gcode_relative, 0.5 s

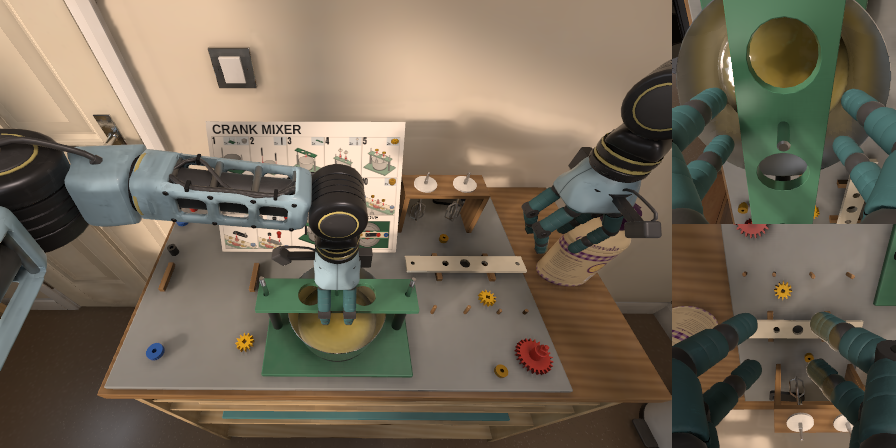R 423 -328 1123, 0 1 -100, -1 100 1, 33, tips 18 -25 131, 19 25 131, -19 25 131, -19 -24 131. L 384 -2 1015, 0 0 -100, 100 0 0, 73, tips 19 45 131, 19 -45 131, -19 -45 131, -19 44 131. Base. Head 0 50. Camera 131 -2 1500, 64 0 -77, 0 -100 0

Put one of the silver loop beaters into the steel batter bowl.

T1 G91 G1 X0.0 Y0.0 Z0.0 A0.0 B0.0 C0.0 S33.5
T2 G91 G1 X0.2 Y-0.2 Z77.2 A0.0 B0.0 C0.0 S73.7
